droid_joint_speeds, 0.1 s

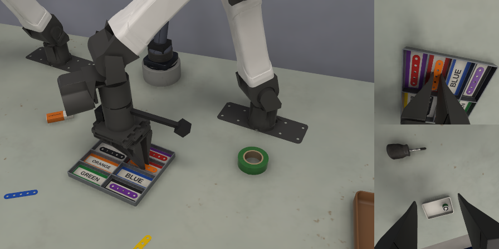R joints -1 27 70 85 87 0, 399 -295 127, -4 5 -100, 2 100 5, 75. L joints 41 15 112 53 90 -50, 302 135 16, 0 1 -100, 100 -2 0, 12. Camera 770 496 627, -66 -36 -66, -47 88 -2

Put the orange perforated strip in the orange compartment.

[0.00, 0.00, 0.00, 0.00, 0.00, 0.00, 0.00, -0.01, -0.11, -0.14, 0.21, 0.00, 0.00, 0.89]
